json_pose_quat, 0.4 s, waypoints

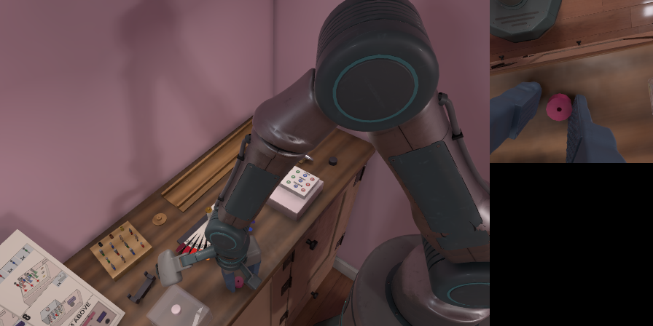R 381 220 12, 3 5 -100, 44 89 6, 33. Camera 112 413 768, 49 -48 -73, -74 -67 -6
{"arm": {"position": [0.381, 0.220, 0.012], "rotation": [0.007, 0.228, 0.973, 0.029], "gripper": 0.033}}

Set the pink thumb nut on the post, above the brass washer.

{"arm": {"position": [0.381, 0.221, 0.009], "rotation": [0.007, 0.228, 0.973, 0.028], "gripper": 0.000}}
